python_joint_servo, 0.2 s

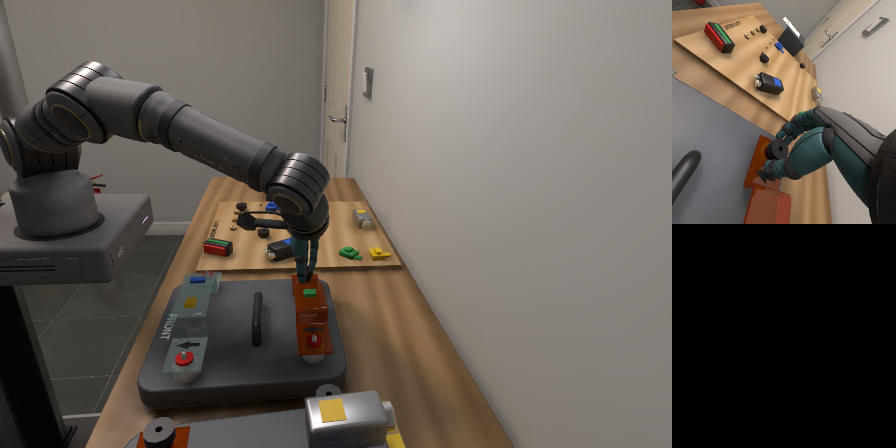R joints 49 62 33 55 7 77 -106, 527 -191 75, 0 0 -100, 27 96 0, 33, tips 12 17 105, 19 62 106, 5 62 105. Torso joints 578. Base. Camera 484 -784 424, 14 91 -40, 99 -13 5
arm.servo_j([0.860, 1.077, 0.579, 0.959, 0.124, 1.351, -1.848])
arm.gripper.move(0.033)
arm.move_thumb(0.012, 0.017, 0.105)
arm.move_index(0.019, 0.062, 0.106)
arm.move_middle(0.005, 0.062, 0.105)
torso.move(0.578)
base.move(0.000, 0.000, 0.000)

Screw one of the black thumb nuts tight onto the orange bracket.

arm.servo_j([0.862, 1.063, 0.576, 0.979, 0.129, 1.334, -1.828])
arm.gripper.move(0.025)
arm.move_thumb(0.012, 0.022, 0.105)
arm.move_index(0.020, 0.057, 0.106)
arm.move_middle(0.005, 0.058, 0.105)
